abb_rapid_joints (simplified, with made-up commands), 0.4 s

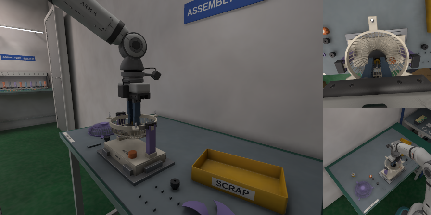R joints 32 17 107 0 57 -17, 467 -255 136, -1 0 -100, -26 -97 0, 17. Torso joints 372. Base. Camera 98 -593 275, 83 53 -19, 54 -84 1
MoveAbsJ [32.1,16.9,106.9,0.0,56.6,-17.1], v10, fine, tool0;
g_MoveTo 17.0;
Set_torso [371.9];
Set_base [0.0,0.0,0.0];

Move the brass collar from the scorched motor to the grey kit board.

MoveAbsJ [32.0,16.0,106.0,0.0,58.4,-17.1], v10, fine, tool0;
g_MoveTo 9.9;
